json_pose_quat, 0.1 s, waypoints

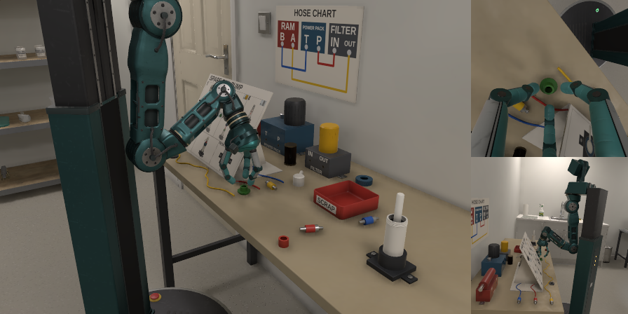R 277 67 49, 0 0 -100, -80 60 0, 42, tips 0 -28 153, 26 15 153, -25 15 153. Base. Camera 418 -1008 527, -14 92 -36, 99 14 -2
{"arm": {"position": [0.277, 0.067, 0.049], "rotation": [0.001, -0.447, 0.895, 0.000], "gripper": 0.042, "thumb": [0.000, -0.028, 0.153], "index": [0.026, 0.015, 0.153], "middle": [-0.025, 0.015, 0.153]}, "base": [0.000, 0.000, 0.000]}

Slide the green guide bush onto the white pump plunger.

{"arm": {"position": [0.278, 0.067, 0.035], "rotation": [0.005, -0.446, 0.895, -0.004], "gripper": 0.034, "thumb": [0.000, -0.023, 0.153], "index": [0.022, 0.012, 0.153], "middle": [-0.022, 0.012, 0.153]}}
